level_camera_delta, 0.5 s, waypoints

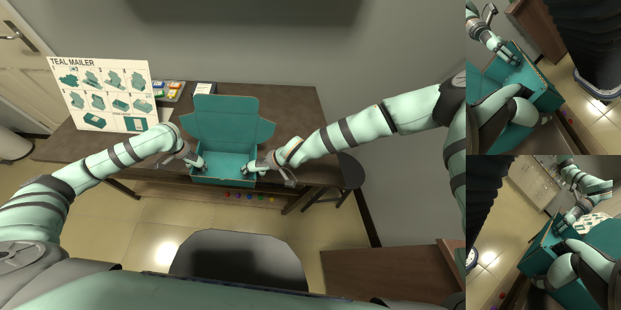R 66 535 250, -6 100 0, -98 -6 17, 22, tips 12 24 104, 18 58 105, 4 59 104. L -155 543 279, -25 97 2, -97 -25 5, 4, tips 13 -37 103, 16 -53 102, 3 -55 103. Base. Head 6 50. Camera 559, -1 84 54, 100 1 0

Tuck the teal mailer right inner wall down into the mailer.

R500500501501500502478t504531485i499479492m500491498 L500510500500500501496t504468480i500513496m500502499 B500500500
